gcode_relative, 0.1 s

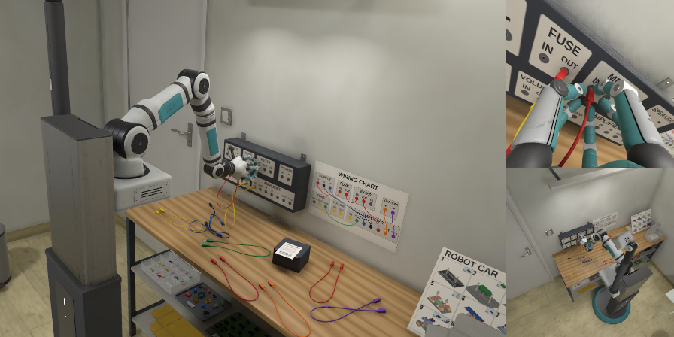R 780 121 1031, 98 0 -18, -6 -95 -30, 29, tips 0 -22 147, 21 -7 147, 13 18 147, -13 18 147, -21 -7 147. Base. Camera -544 -1134 1688, 68 65 -34, 71 -70 9

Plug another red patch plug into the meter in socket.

G91 G1 X0.0 Y0.0 Z0.0 A0.0 B0.0 C0.0 S29.4
